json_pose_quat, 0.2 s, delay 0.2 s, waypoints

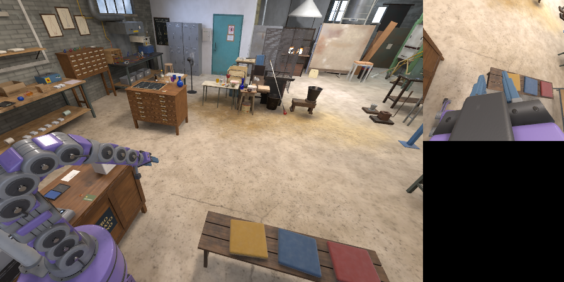R 502 -136 1376, 68 -15 -71, 29 -85 45, 38. Base. Camera -145 -627 2071, 79 19 -58, 25 -97 3
{"arm": {"position": [0.502, -0.136, 1.376], "rotation": [0.165, 0.899, 0.223, 0.340], "gripper": 0.038}, "base": [0.000, 0.000, 0.000]}

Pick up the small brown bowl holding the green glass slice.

{"arm": {"position": [0.502, -0.135, 1.376]}, "base": [0.021, 0.000, 0.000]}
